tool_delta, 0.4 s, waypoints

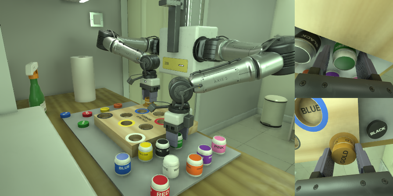R 13 277 906, 0 100 0, -60 0 80, 46. L 104 324 589, 0 100 0, 65 0 76, 55. Base. Camera 366, 0 29 96, 100 -1 0

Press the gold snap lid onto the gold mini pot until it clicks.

R500500501500499500511 L500500499500500500483 B499500500
